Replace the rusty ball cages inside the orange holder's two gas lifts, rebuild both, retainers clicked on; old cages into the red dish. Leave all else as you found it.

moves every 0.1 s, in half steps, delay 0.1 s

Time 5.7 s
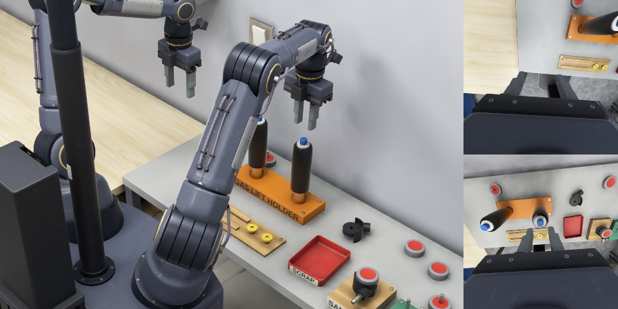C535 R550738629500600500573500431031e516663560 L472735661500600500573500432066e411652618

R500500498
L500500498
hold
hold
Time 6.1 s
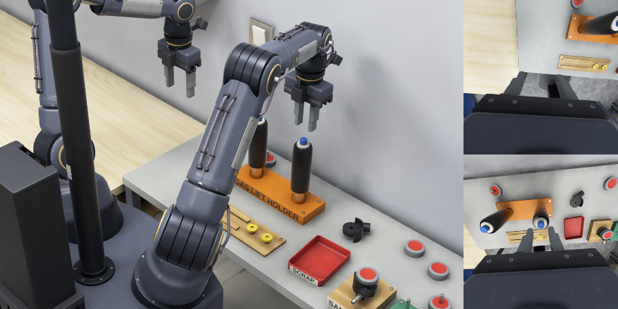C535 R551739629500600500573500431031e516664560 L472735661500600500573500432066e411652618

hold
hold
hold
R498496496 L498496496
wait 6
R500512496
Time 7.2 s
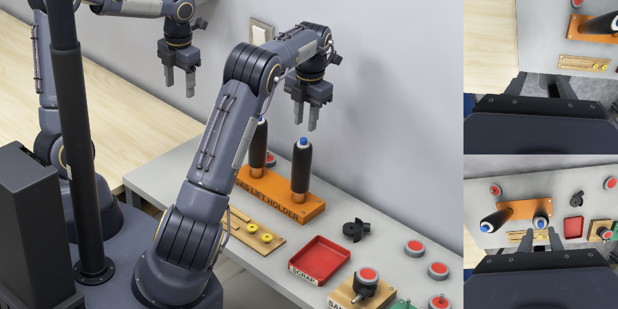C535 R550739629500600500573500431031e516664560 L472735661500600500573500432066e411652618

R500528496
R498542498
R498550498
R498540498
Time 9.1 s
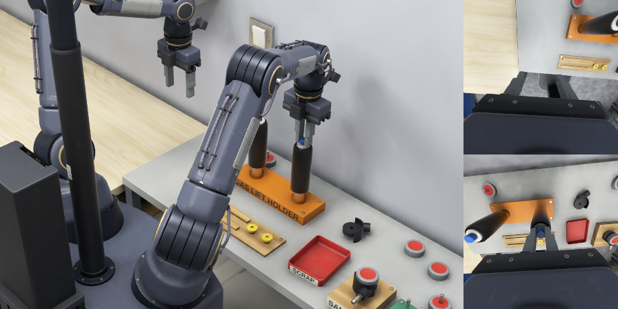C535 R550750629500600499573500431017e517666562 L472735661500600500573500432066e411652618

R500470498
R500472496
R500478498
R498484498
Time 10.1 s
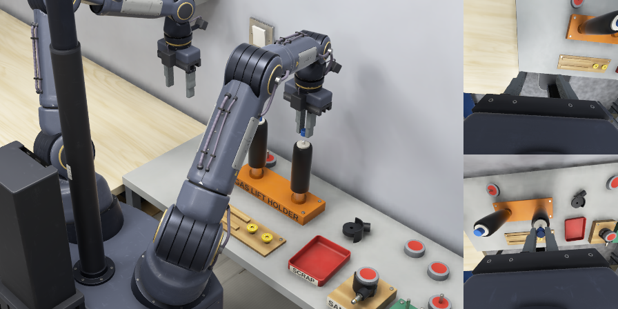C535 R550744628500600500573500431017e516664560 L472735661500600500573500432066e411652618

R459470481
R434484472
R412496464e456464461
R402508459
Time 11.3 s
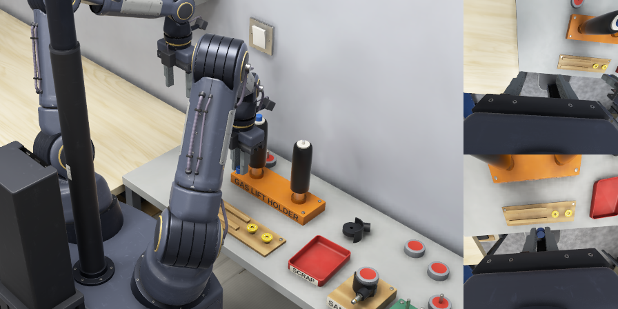C535 R511764613500600499573499431017e501655554 L472735661500600500573500432066e411652618

R498608496502500500500
R500602498
R500590498
R500568498
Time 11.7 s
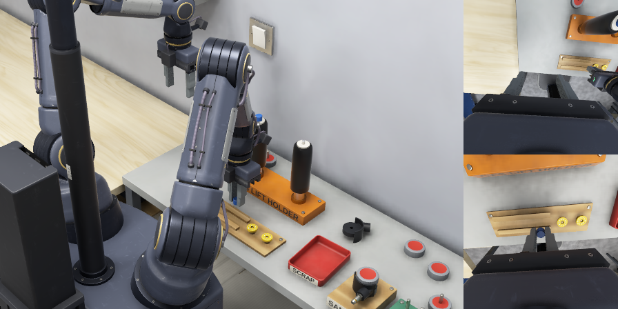C535 R510791612500600500573500431017e503668572 L472735661500600500573500432066e411652618

R500546498
R500530498
R500514498
hold
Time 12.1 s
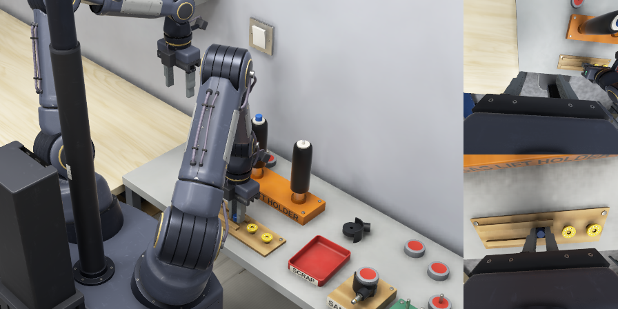C535 R510800612500600500573500431017e503672576 L472735661500600500573500432066e411652618

hold
R500498498
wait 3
R500498498500500500514
hold
hold
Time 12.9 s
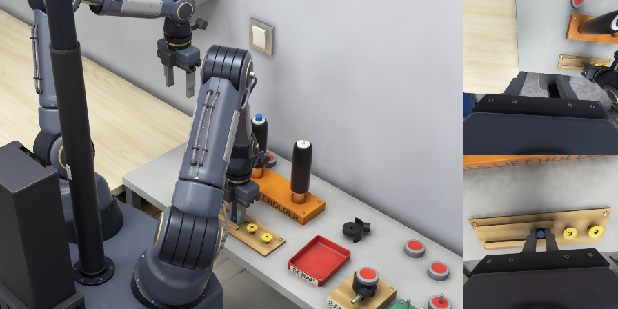C535 R510800612500600500573500431019e504672576 L472735661500600500573500432066e411652618

R500500498
R500492498 L506498494
R500476498 L519500489
R504452494 L539502481
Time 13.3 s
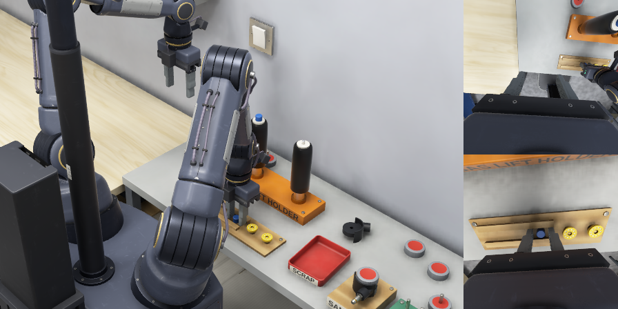C535 R510799612500600500573500431031e503671575 L473735661500600500573500432066e412652619

R517426487 L564504470
R534412476500500500508 L583504461
R553422459 L589506460
R568432448 L593508458
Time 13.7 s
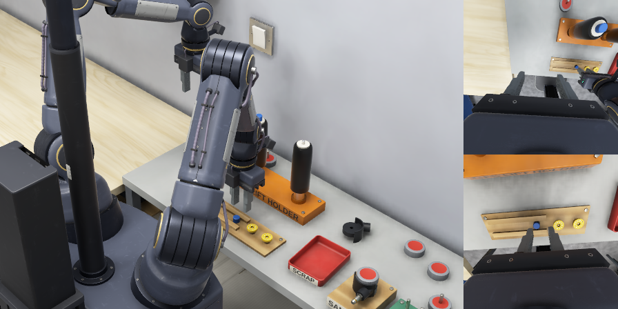C535 R515783609500600500573500431031e506661561 L488736655500600500573500432066e423654621

R576436445 L595508456
R576440445 L591506458
R578438443 L593506458
R578440443 L593506458
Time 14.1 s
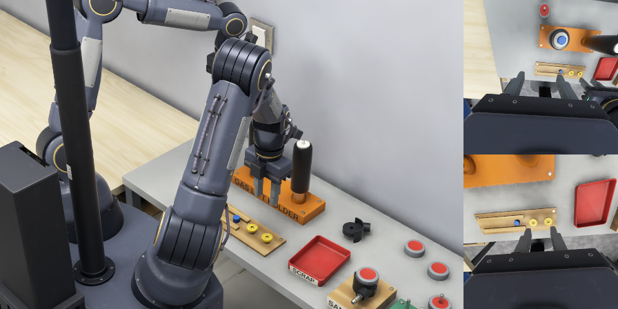C535 R532769597500600500573500431039e513654544 L509738646499600500573501432066e439658622

R576442447 L591506460
R576438447 L593508460
R576438445 L593508458
R574440445 L591506460
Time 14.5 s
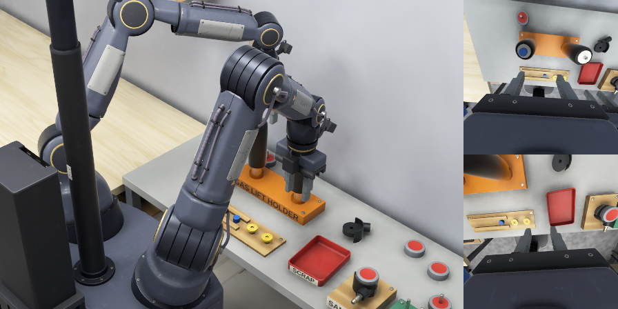C535 R549756586500600500573501431039e516652530 L530740637499600500573501432066e457666620

R572440447 L587506462
R563448454 L574506469
R548460465 L556504476
R527474480 L533502484
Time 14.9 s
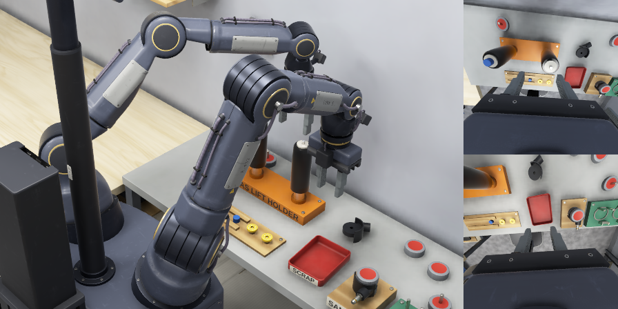C535 R565744575500600500573500431039e517651522 L548741630499600500573501432066e472677615

R509488493
hold
L496498502
hold
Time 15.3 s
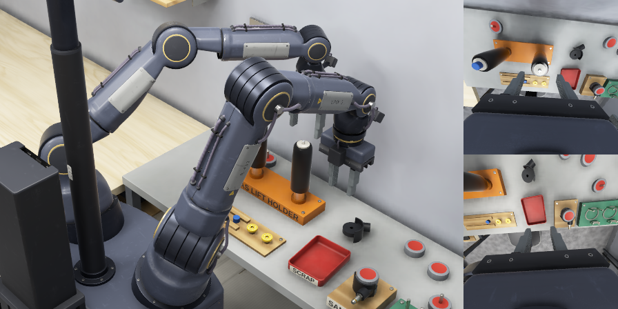C535 R567742573500600500573500431039e517651521 L551741628500600500573500432066e474678614

hold
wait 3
R496498502 L494498502
hold
R496498502 L496498502
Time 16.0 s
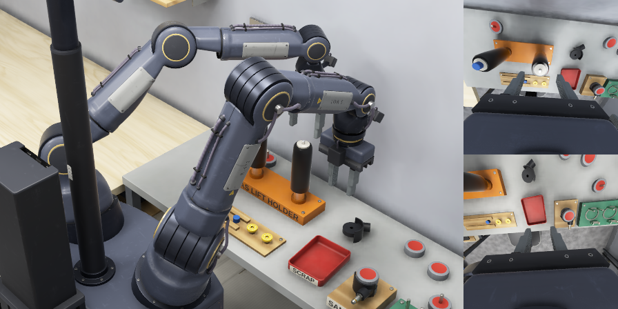C535 R567743573500600500573500431039e517651522 L551741629500600500573500432066e473678615

hold
hold
L496510500
L496524500
L496544502
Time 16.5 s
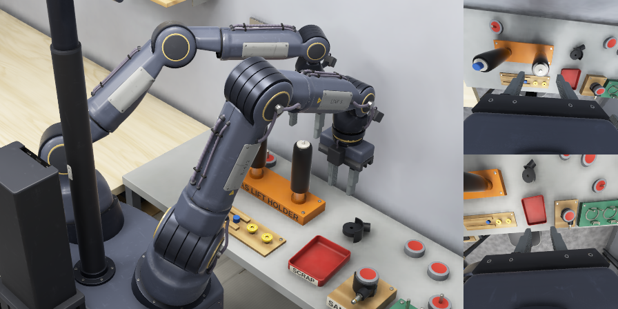C535 R567742573500600500573500431039e517651522 L550743629500600500573500432066e473678615

L496562502
L496568502
L498566500
L498550498
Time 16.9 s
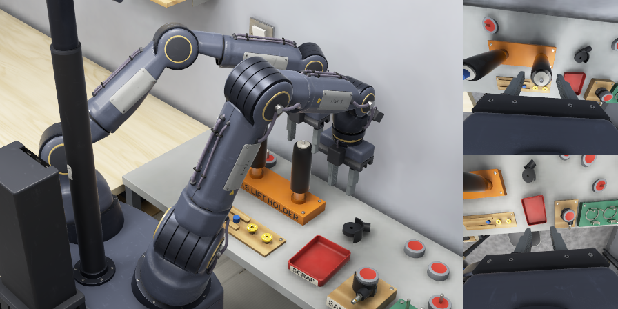C535 R567743573500600500573500431039e517651522 L550755629500600500573500432066e474680616

L498530500
L496512500
hold
hold
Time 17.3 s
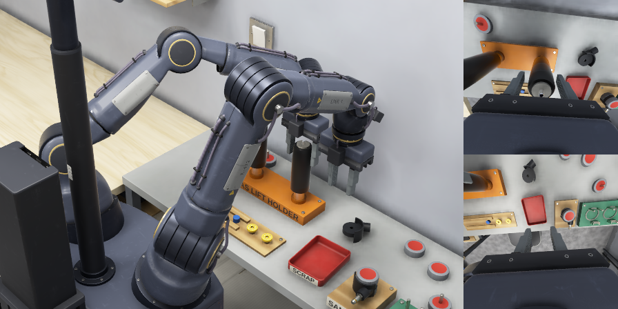C535 R567742573500600500573500431039e517651522 L550763629500600500573500432066e476682617

L498498500500502500460
L498498500500502500460
L498500500498500500460
hold
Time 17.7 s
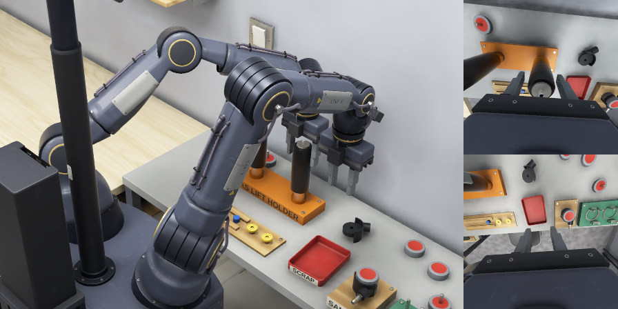C535 R567742573500600500573500431039e517651522 L550763629500600500572500431066e476682617

L496498500
hold
hold
L498498500502500500460
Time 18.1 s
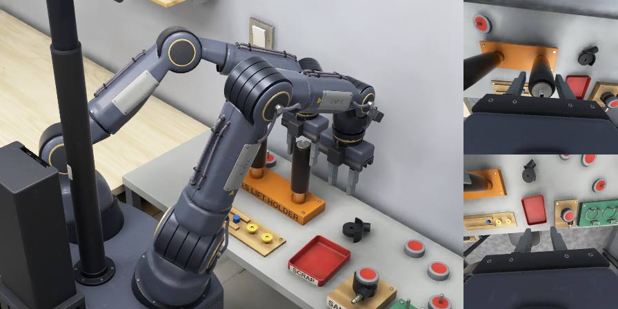C535 R567742573500600500573500431039e517651522 L550763629500600499572500431050e476682617

L496498502502500500460
L496498502500500498490
L496498502500500500490
L496498502500500500490
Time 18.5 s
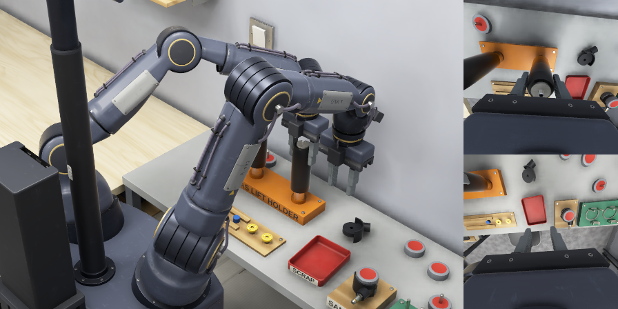C535 R567743573500600500573500431039e517651522 L550763629500600500572500431050e476682617

hold
hold
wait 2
L498488500
L498476500
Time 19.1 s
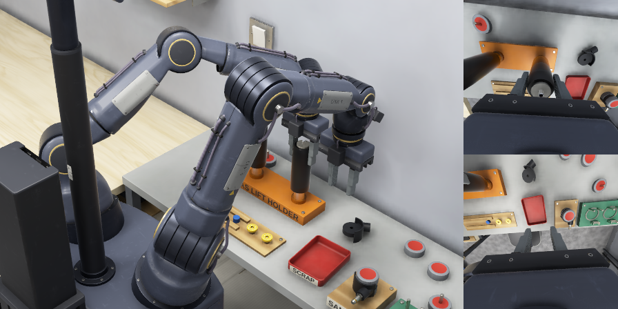C535 R567743573500600500573500431039e517651522 L550763629500600500572500431050e476682617

L498462500
L498452500
L498436500
L498430500
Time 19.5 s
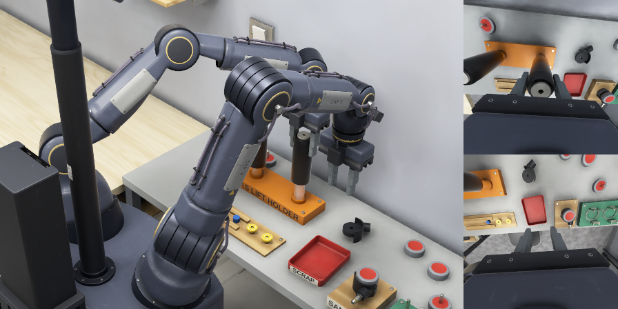C535 R567742573500600500573500431039e517651522 L551752629500600499572500431050e474679616

L496444500
L498460500
L498478500
hold
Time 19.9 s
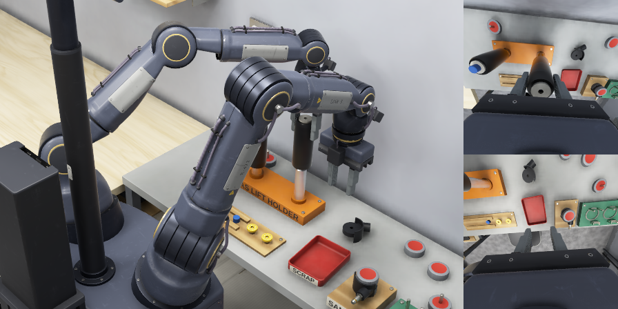C535 R567742573500600500573500431039e517651522 L551744629500600500572500431050e473678615

hold
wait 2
L496494498
L494490498
hold
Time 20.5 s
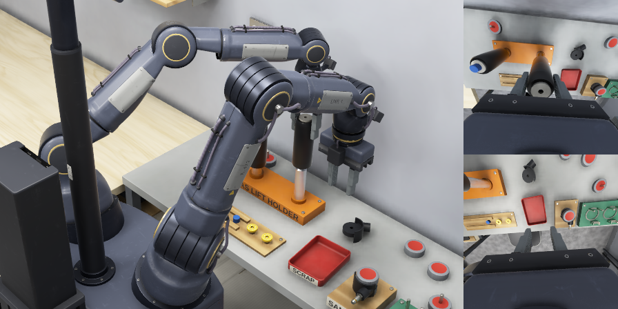C535 R567743573500600500573500431039e517651522 L551743629500600500572500431050e473678615

hold
hold
hold
L498488500
L498480498
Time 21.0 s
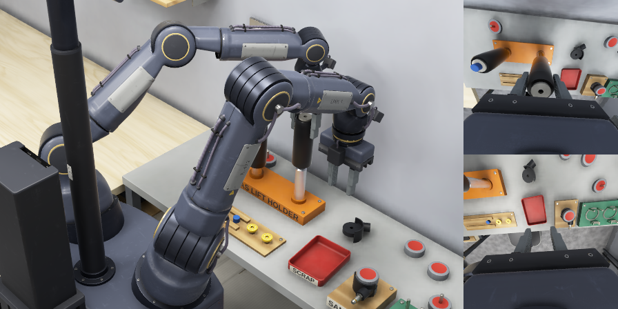C535 R567743573500600500573500431039e517651522 L550742629500600500572500431050e473677615

L498476498
L496474500
L496474500
L496470500
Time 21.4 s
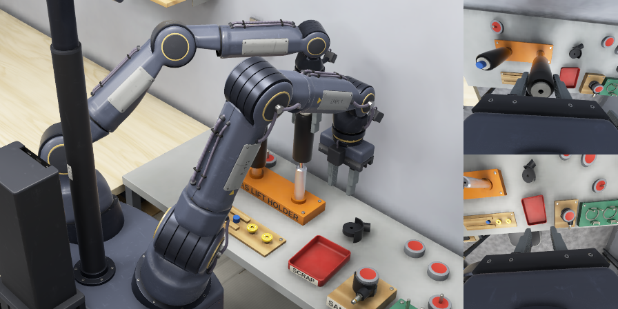C535 R567742573500600500573500431039e517651522 L550737629500600500572500431050e473677614

L498460500
L498448500
L496430500
R496498502 L494420500
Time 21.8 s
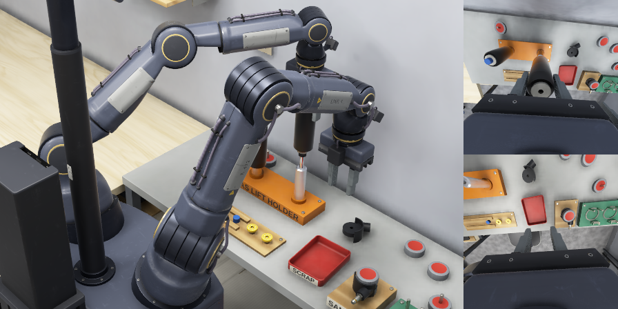C535 R567743573500600500573500431039e517651522 L551729629500600500572500431050e473677613

R491496513 L482428505
R484496531 L465448514
R472494554 L440470526
R463494574 L420490533
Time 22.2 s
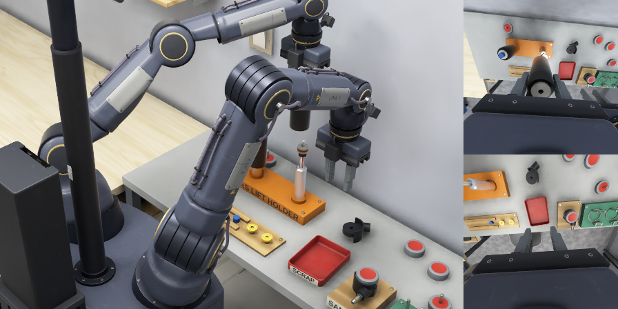C535 R564742580500600500573500431039e517652525 L544715632500600500572500431050e469672613

R458494587 L403500538
R458494589 L401500540
R458492591 L401500542
R458492589 L403500540
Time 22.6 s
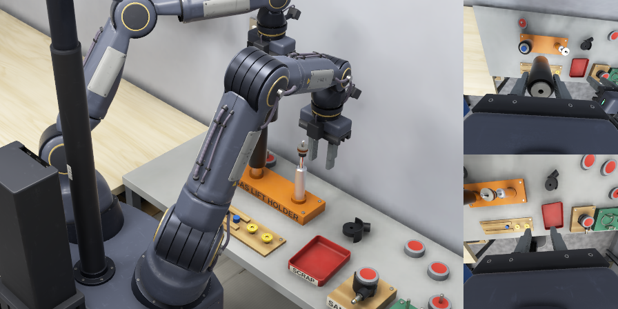C535 R556741597500600500573500431039e517653534 L526716639501600500572499431050e452662617

R460494590e487518567 L401500538
R462494588e485522569 L401500538
R476498585 L403500540
R493504580 L403498540
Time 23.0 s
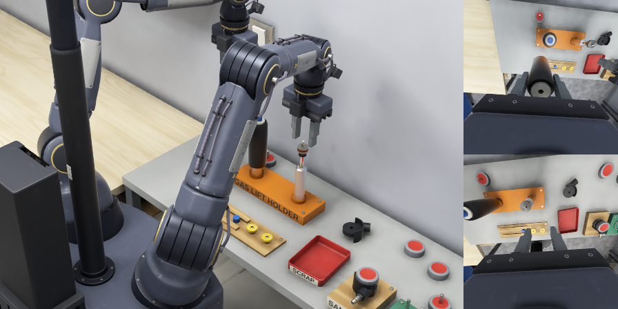C535 R548740617500600500573500431039e514657549 L504717648500600500572499431050e433655619

R508510557 L405498538
R516510533 L405500538
R511504515 L410500534
R504500502 L422498529
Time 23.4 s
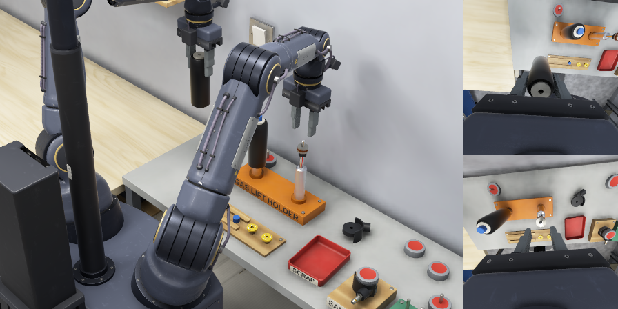C535 R550742629500600500573500431039e516664561 L481717658501600500572499431050e414652617

L445498520
L463498514
L484498505
hold
